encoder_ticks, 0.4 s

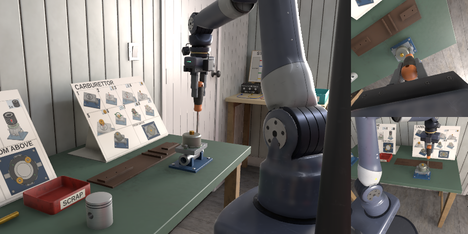R joints 26 23 78 1 76 -25, 461 -197 240, 3 -1 -100, -2 -100 1, 31. Torso joints 480. Base. Camera -160 664 382, 63 -75 -21, -77 -64 0
2349,2314,2940,2054,2918,1758,31,480,0,0,2048

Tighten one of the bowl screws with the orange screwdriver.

2339,2317,2940,2039,2915,2388,22,480,0,0,2048
